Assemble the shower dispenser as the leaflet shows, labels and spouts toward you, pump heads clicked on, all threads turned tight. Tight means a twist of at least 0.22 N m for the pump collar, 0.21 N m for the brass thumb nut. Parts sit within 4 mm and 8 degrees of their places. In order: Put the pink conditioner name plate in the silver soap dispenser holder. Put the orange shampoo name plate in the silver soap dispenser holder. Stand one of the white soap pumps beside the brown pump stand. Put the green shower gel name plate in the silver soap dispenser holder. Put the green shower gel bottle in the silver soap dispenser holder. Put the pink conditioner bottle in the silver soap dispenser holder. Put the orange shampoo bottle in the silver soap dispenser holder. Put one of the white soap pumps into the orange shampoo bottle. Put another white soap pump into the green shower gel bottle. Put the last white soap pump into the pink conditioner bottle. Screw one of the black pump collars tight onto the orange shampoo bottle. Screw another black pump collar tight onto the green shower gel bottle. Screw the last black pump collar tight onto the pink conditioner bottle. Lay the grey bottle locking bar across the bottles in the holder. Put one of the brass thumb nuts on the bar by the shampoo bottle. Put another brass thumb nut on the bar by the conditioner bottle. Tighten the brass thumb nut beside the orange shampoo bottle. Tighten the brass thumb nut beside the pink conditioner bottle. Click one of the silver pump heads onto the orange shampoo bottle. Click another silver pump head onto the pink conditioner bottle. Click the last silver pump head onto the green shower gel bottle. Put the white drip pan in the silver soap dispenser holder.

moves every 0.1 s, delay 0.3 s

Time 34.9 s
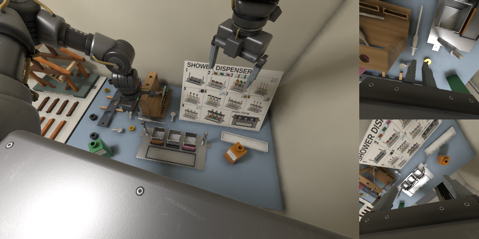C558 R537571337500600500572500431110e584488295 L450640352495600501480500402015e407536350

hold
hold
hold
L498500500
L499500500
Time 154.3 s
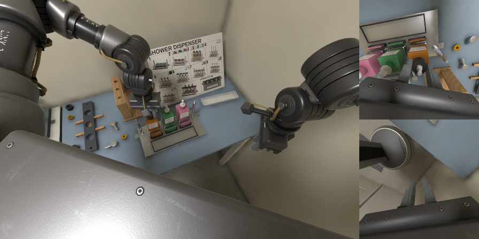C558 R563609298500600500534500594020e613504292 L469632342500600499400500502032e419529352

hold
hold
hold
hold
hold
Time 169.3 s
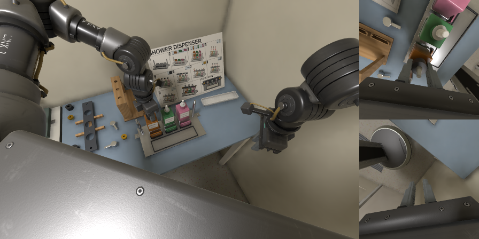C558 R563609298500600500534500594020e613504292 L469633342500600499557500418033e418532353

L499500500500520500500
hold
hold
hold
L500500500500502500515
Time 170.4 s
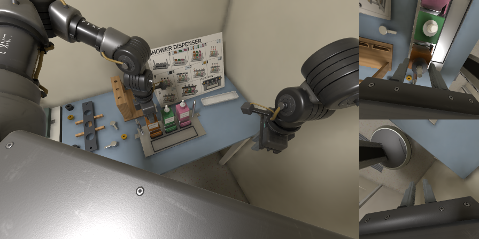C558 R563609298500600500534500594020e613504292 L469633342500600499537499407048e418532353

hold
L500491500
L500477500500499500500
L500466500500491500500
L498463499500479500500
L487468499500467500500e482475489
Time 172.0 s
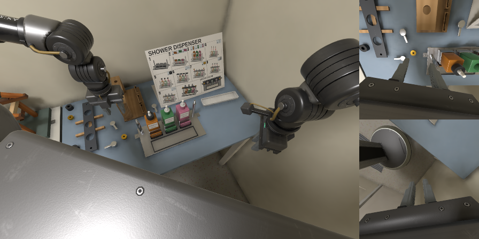C558 R563609298500600500534500594020e613504292 L434622340501600500597499522048e381528334

L449517500500451500500
L450517506500451501500
L451517513500451501500
L453517520500451501500
L455517525500451501500
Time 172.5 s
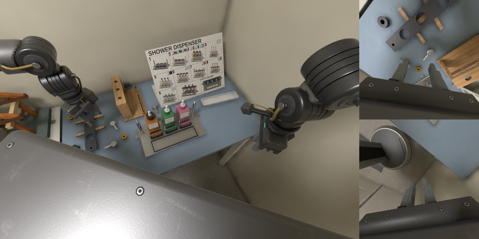C558 R563609298500600500534500594020e613504292 L407631340501600499542500591048e360540312

L457517529500451501500
L458517531501451501500
L459516531501451501500
L459516531501451501500
L459517532501450500500
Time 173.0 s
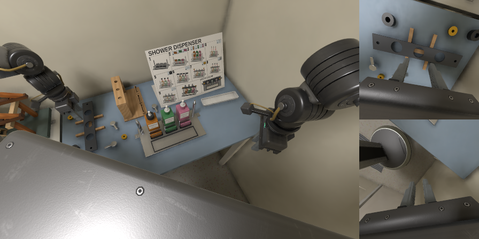C558 R563609298500600500534500594020e613504292 L383641352500600499455501589048e356545304

L459517532501450500500
L459517531501451501500
L461516531500453501500
L467516526500459500500
L476516521501468500500
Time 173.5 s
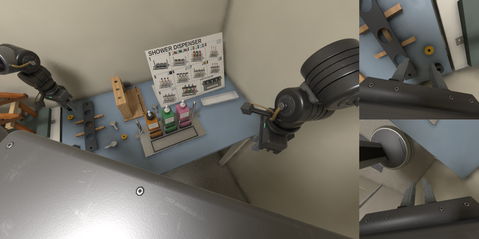C558 R563609298500600500534500594020e613504292 L360650368500600500402501519048e361547314

L486513514501480501500
L495506507
hold
L501500500
hold
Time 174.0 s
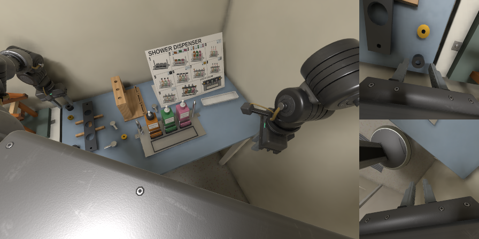C558 R563609298500600500534500594020e613504292 L347657378500600499407500462048e374558328

L501505500
L501513501
L502517501
L501516501
L501510500
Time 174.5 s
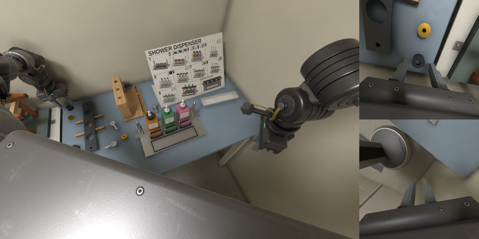C558 R563609298500600500534500594020e613504292 L347658378500600500407500463048e375559329

L500504500
hold
hold
hold
L500500500500500500460
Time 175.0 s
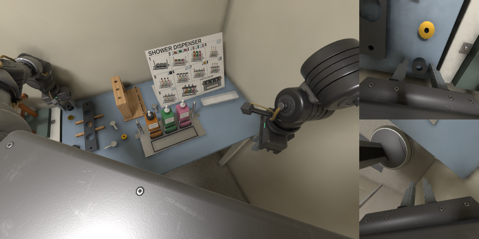C558 R563609298500600500534500594020e613504292 L347664378500600500407500463048e378565330

L500500500501500500460
L500500500500500500460
L500499499500500500463
hold
hold
hold
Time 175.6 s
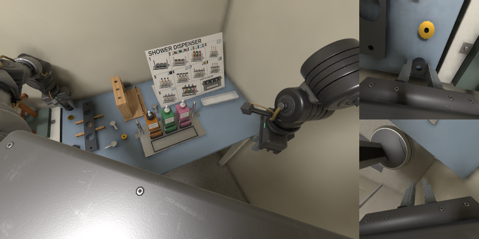C558 R563609298500600500534500594020e613504292 L347664379500600500407500463033e378565330

hold
L500484500
L502467500500501500500
L515456497500505500500
L532455493500510500500
L547460490500513500500
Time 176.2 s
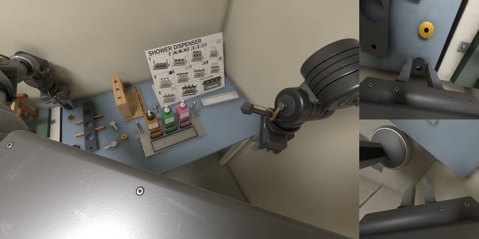C558 R563609298500600500534500594020e613504292 L347660378500600500407500463033e377563329

L555468488499513499500
L559473489499513499500e491484489
L560475489499513499500
L560475488499512500500
L560474487499512500500
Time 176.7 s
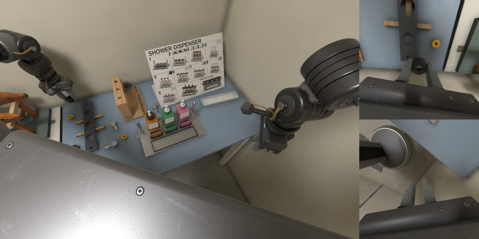C558 R563609298500600500534500594020e613504293 L367640374500600501402500481033e365547319

L561474488499513499500e509486511
L561475489499513499500e514480517
L562477488499513500500e520477522
L563480488499513500500e526476526
L563486487499512499500e530477527
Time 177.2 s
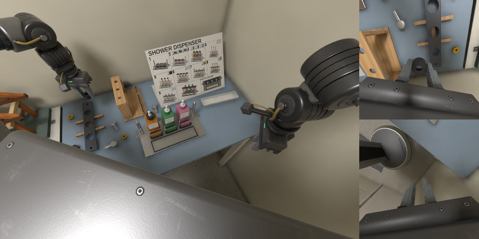C558 R563609298500600500534500594020e613504292 L398626368500600501400500504033e365541319

L565490487499512499500
L564495486499512500500
L566498487499513500500
L565500487499513499500e549491531
L565500487499513499500e553491529
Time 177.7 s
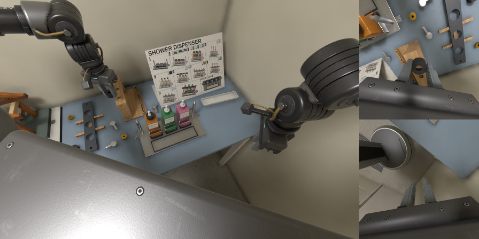C558 R563609298500600500534500594020e613504292 L430618361500600501403499526033e378530332

L565499487500512499500e556493526
L565500487500512499500e559497523
L562500487500512500500e560498519
L558501488500512500500e557498514
L545504491500509500500
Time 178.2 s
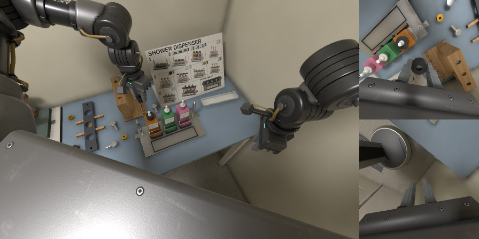C558 R563610298500600500534500594020e613505292 L464618354500600501412500547033e405525347

L530507494500506499500
L515506497500503499500
hold
hold
hold
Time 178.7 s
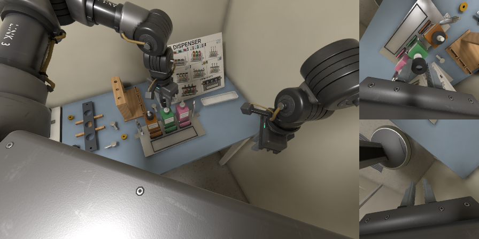C558 R563609298500600500534500594020e613504292 L487620349500600500421500561033e431526354

L500504500
L500508499499500500500
L499512499
L498513500
L499514500
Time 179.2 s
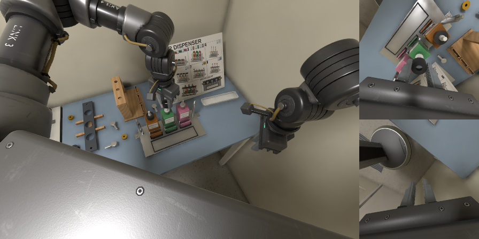C558 R563609298500600500534500594020e613504292 L488621349500600500421500561033e432527354

L500513500
L500512499
L500509500
L500506500
L500505500
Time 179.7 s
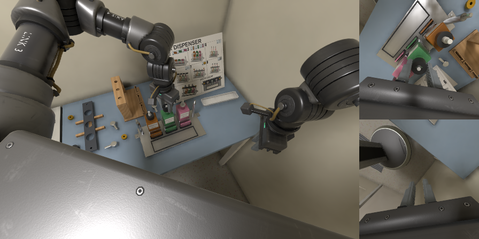C558 R563609298500600500534500594020e613504292 L487628349500600499421500561033e433532355

hold
hold
L500506500500524500500e503498500
L500507500500548500500e504496500
L500508500499559501500e507498500
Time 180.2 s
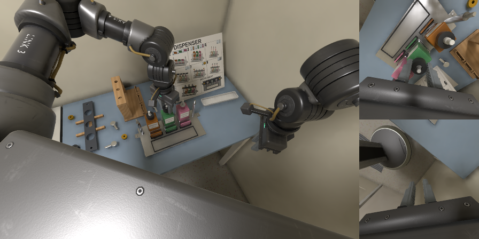C558 R563609299500600500534500594020e613505293 L487629349500600500421500561033e433534356

L500509500499560501500e507499500
L500509499499561501500e506498500
L500508500499561500500e504498500
L500506500499561500500e503497500
L500502500500561500500e503495500
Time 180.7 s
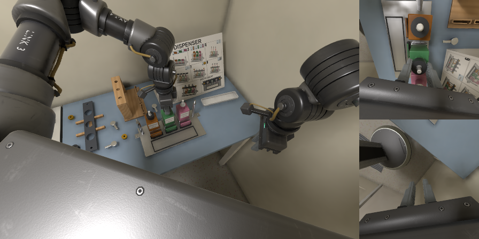C558 R563609299500600500534500594020e613505293 L488630350500600500495500600033e435530355

L500502499501560500500
L500502499500560500500e505494499
L500502500500560500500
L500502500500560500500
L500502499500560499500e504494499
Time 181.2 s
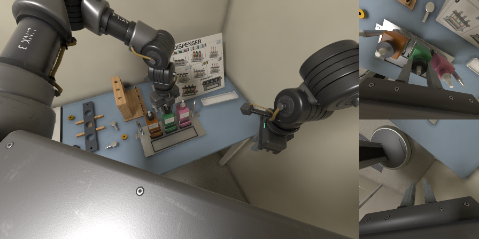C558 R563610298500600500534500594020e613505293 L487632349500600500586500551033e437529355

L500501499500561499500e500500500
L500501499500560500500
L500501499500560500500
L500501499500560500500
L500501499500561500500e496504501
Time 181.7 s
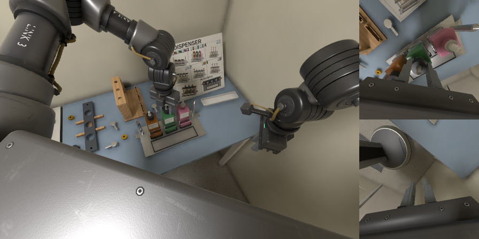C558 R563610298500600500534500594020e613505293 L487632349500600500585500448033e439526354

L500501499499560500500
L500500500499561500500
L500500499499561500500
L500500499499560500500e498503500
L500500499499560500500
